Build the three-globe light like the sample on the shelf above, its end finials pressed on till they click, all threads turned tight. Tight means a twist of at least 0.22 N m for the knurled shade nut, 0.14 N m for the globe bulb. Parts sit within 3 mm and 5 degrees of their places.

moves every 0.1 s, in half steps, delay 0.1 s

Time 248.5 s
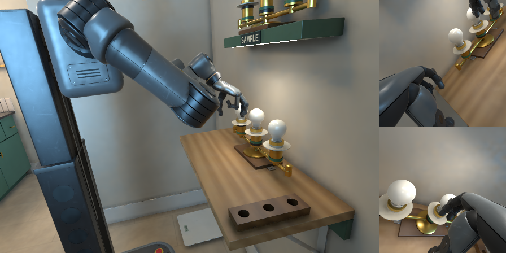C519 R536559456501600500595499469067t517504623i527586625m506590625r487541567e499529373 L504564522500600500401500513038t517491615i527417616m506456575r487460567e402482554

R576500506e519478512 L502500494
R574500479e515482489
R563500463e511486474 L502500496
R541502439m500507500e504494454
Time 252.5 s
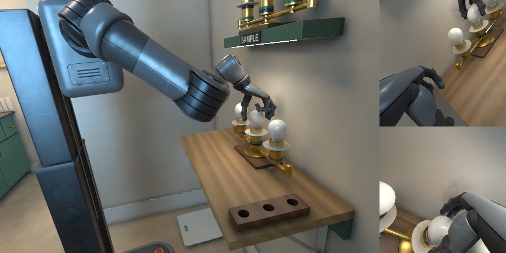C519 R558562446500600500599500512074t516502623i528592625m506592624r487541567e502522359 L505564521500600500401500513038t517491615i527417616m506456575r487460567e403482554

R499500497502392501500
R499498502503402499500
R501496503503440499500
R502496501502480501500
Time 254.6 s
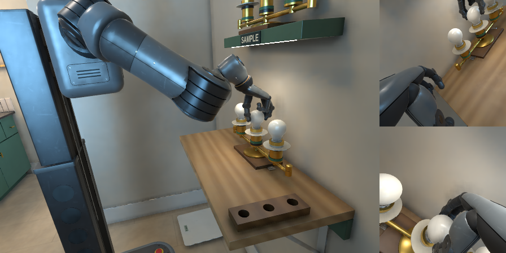C519 R558562445500600500599500510049t511514623i527580625m506579624r487541562e502521357 L505564521500600501401500513038t517491615i527417616m506456575r487460567e403482554

hold
R498494504500504500500r500501497
hold
R500494504t507513499i499493499m500495499r500500499
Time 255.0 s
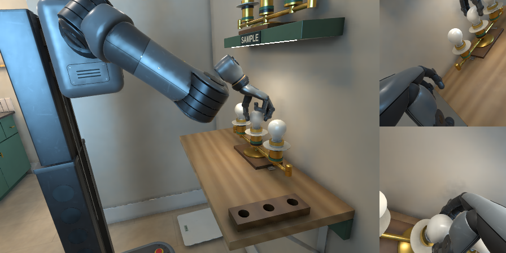C519 R558562445500600500599500487049t513514623i527580625m506579624r487541559e502523362 L505564521500600501401500513038t517491615i527417616m506456575r487460567e403482554

R500486504t502504500i500497500m500498500r500499501
R500472504t500499500i500501500m500501500r500499502
R500452496501496498500t499499500i500501500m500501500
R495440481500488500500t499499500i500502500m500502500
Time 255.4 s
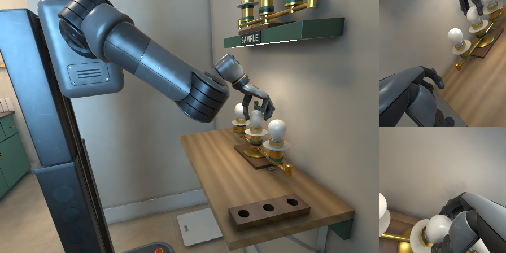C519 R558559445500600501599500488050t513513623i527581625m506579625r487541559e503521362 L505564521500600500401499513038t517491615i527417616m506456575r487460567e403482554

R489448448499484502500t501494500i501506500m500506500r500500503
R488458419500484500500t503489500i501511500m500511500r500500505e482476412
R485474405500482500500i501508500r500500506e470472396
R483488400500482500500t503494500e456468393
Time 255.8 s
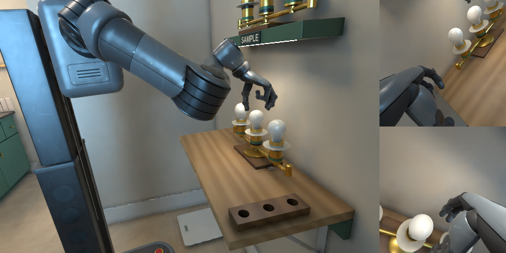C519 R556549435501600500600499498061t514508624i527587625m506585625r487540562e501518350 L504564521500600500401500513038t517491615i527417616m506456575r487460567e402482554

R483498400500482500500r500500503
R483504400499482502500m500501500
R484510402499482502500
R485512401500482500500
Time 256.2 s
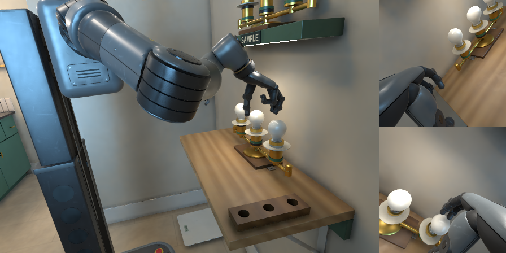C519 R551548410501600500599499514072t517502624i528591625m506591625r487540566e485506322 L505564521500600500401500513038t517491615i527417616m506456575r487460567e403482554

R490518398500484500500
R495522398500484500500e435402443
R493522402500482500500
R490520405500484500500e454370476
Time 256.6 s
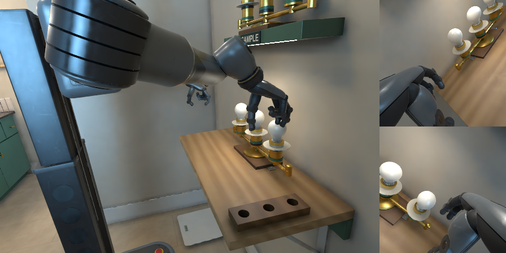C519 R549552391501600500597499526073t517502624i528591625m506591625r487540567e473491310 L505564521500600500401500513038t517491615i527417616m506456575r487460567e403482554

R486516425500488500500e475380498
R481514451499490502500e478432500
R482512460499492502500e465492490
R485512457500492500500e453526483
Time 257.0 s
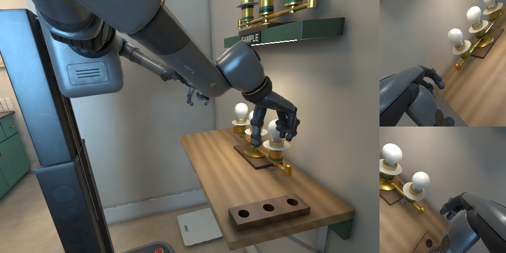C519 R545556374500600500593500537073t517502624i528591625m506591625r487540567e463470307 L505564521500600500401500513038t517491615i527417616m506456575r487460567e403482554

R486516446500490500500e450528484
R485522433500486500500e450512486
R486526434500484500500e459504489
R491528449500482500500e478502495
